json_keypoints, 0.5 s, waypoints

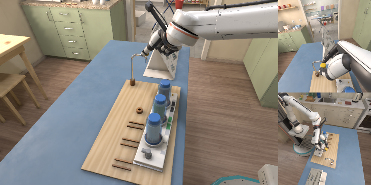R 698 -342 268, 65 -18 -74, -26 -97 1, 9, tips 22 45 176, 22 87 178, 9 64 88, -14 61 80, -31 59 73. Base. Camera 543 294 606, 22 -72 -66, -96 -28 -2
{"arm": {"points": [619.6, -320.8, 356.3, 701.8, -328.3, 268.0, 694.3, -356.3, 268.2], "thumb": [21.6, 45.2, 175.8], "index": [21.8, 87.0, 178.3], "middle": [8.9, 63.9, 88.5], "ring": [-14.2, 61.1, 79.6], "little": [-31.0, 59.2, 72.5]}, "base": [0.0, 0.0, 0.000]}

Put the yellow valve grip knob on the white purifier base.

{"arm": {"points": [566.4, -376.7, 340.4, 646.4, -360.8, 251.8, 647.9, -380.7, 251.8], "thumb": [22.7, 54.5, 173.3], "index": [23.1, 76.9, 175.6], "middle": [9.2, 63.3, 88.8], "ring": [-14.4, 61.0, 79.5], "little": [-30.5, 59.2, 72.7]}}
